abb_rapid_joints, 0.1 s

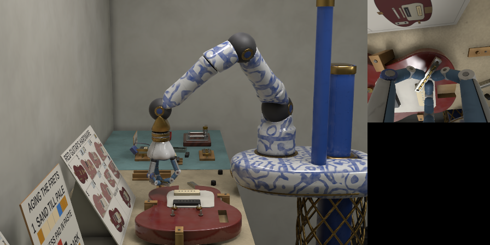R joints -58 43 -41 103 37 48 124, 474 210 80, 0 -1 -100, -58 -82 1, 14, tips 0 -17 133, 12 8 131, -12 7 131. Torso joints 591. Base. Camera 387 1869 600, 1 -98 -19, -100 -1 -1
MoveAbsJ [-57.6,43.3,-41.1,103.4,36.7,47.8,123.9], vmax, fine, tool0;
g_MoveTo 13.8;
Set_thumb [0.0,-16.9,132.5];
Set_index [11.6,7.5,131.3];
Set_middle [-11.7,7.5,131.3];
Set_torso [590.6];
Set_base [0.0,0.0,0.0];

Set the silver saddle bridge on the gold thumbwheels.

MoveAbsJ [-62.3,42.7,-38.0,102.4,34.5,47.5,121.2], vmax, fine, tool0;
g_MoveTo 0.0;
Set_thumb [0.0,-13.2,130.8];
Set_index [10.1,4.8,129.8];
Set_middle [-10.1,4.7,129.9];
Set_base [-0.1,0.1,0.0];
